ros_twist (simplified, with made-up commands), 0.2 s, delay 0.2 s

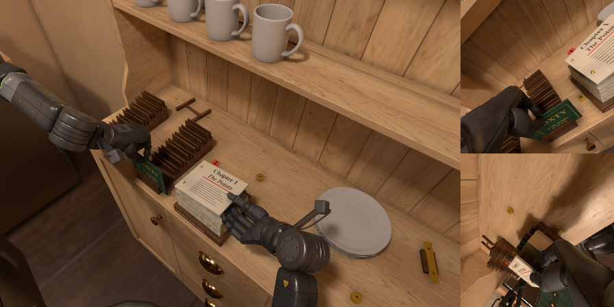R 478 -45 141, -6 100 3, 15 4 -99, 0, tips 15 38 124, 20 54 125, 4 52 125, -13 51 121, -27 51 109. L 391 219 118, 9 2 -100, -98 -16 -9, 0, tips 15 -39 124, 16 -53 125, 6 -45 63, -10 -42 56, -22 -42 51. Base. Camera 219 -300 726, 45 47 -76, 75 -66 3

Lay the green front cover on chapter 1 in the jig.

right_twist: {linear: {x: -0.004, y: -0.002, z: -0.004}, angular: {x: 0.00, y: 0.00, z: 0.00}}
right_gripper: {position: 0.000}
right_thumb: {thumb_x: 0.000, thumb_y: 0.000, thumb_z: 0.000}
right_index: {index_x: 0.000, index_y: 0.000, index_z: 0.000}
right_middle: {middle_x: 0.000, middle_y: 0.000, middle_z: 0.000}
right_ring: {ring_x: 0.000, ring_y: 0.000, ring_z: 0.000}
right_little: {little_x: 0.000, little_y: 0.000, little_z: 0.000}
left_twist: {linear: {x: 0.000, y: 0.000, z: 0.000}, angular: {x: 0.00, y: 0.00, z: 0.00}}
left_gripper: {position: 0.000}
left_thumb: {thumb_x: 0.000, thumb_y: 0.000, thumb_z: 0.000}
left_index: {index_x: 0.000, index_y: 0.000, index_z: 0.000}
left_middle: {middle_x: 0.000, middle_y: 0.000, middle_z: 0.000}
left_ring: {ring_x: 0.000, ring_y: 0.000, ring_z: 0.000}
left_little: {little_x: 0.000, little_y: 0.000, little_z: 0.000}
cmd_vel: {linear: {x: 0.000, y: 0.000}, angular: {z: 0.00}}
